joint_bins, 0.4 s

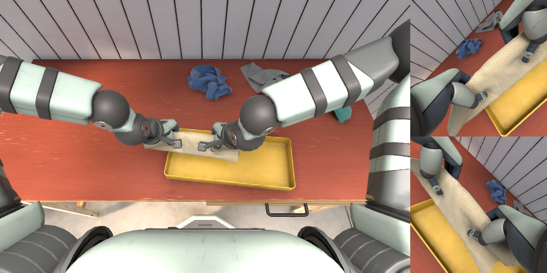R joints 115 20 63 135 57 24 20, 369 -28 980, -20 21 -96, 98 10 -18, 0, tips 16 30 104, 17 44 106, 4 38 104, -10 42 100. L joints 122 33 49 137 43 23 -1, 379 85 980, -21 -20 -96, -97 17 18, 0, tips 14 -35 102, 15 -47 105, 4 -43 104, -10 -45 100. Torso joints 801. Base. Head 0 62. Camera 119 -2 1514, 47 0 -88, 0 -100 0

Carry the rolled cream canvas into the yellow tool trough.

128 127 128 127 128 128 128 0 128 128 128 128 128 128 128 128 128 128 128 128 128 129 128 128 128 128 127 0 128 128 128 128 128 128 128 128 128 128 128 128 128 119 63 128 128 128
